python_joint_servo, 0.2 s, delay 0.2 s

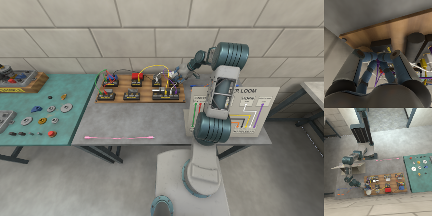R joints 10 -1 35 96 -39 31 -102, 696 85 915, 25 51 -82, -53 78 33, 17, tips 0 -15 156, 12 0 155, 0 20 158, -18 0 158. Torso joints 577. Base. Head 2 56. Camera 10 165 1536, 56 2 -83, 3 -100 0
arm.servo_j([0.176, -0.015, 0.614, 1.681, -0.683, 0.534, -1.788])
arm.gripper.move(0.017)
arm.move_thumb(0.000, -0.015, 0.156)
arm.move_index(0.012, 0.000, 0.155)
arm.move_middle(0.000, 0.020, 0.158)
arm.move_ring(-0.018, 0.000, 0.158)
torso.move(0.577)
base.move(0.000, 0.000, 0.000)
head.move(0.032, 0.982)

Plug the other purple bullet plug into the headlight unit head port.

arm.servo_j([0.179, -0.014, 0.614, 1.685, -0.682, 0.533, -1.793])
arm.gripper.move(0.000)
arm.move_thumb(0.000, -0.010, 0.154)
arm.move_index(0.005, 0.000, 0.152)
arm.move_middle(0.000, 0.008, 0.153)
arm.move_ring(-0.005, 0.000, 0.152)
